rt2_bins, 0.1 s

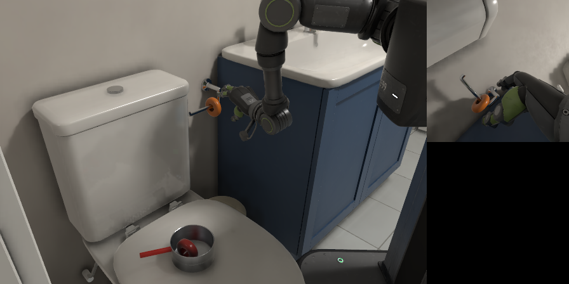R 428 -390 212, 38 -69 -61, 45 -44 78, 75, tips 17 4 114, 26 93 112, 7 97 114, -12 46 63, -26 44 58. Camera 434 637 674, 4 -86 -50, -100 -4 -1

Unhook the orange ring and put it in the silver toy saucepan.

0 131 121 124 119 118 129 1 128 128 128 128 128 128 128 128 128 128 128 128 128 128 128
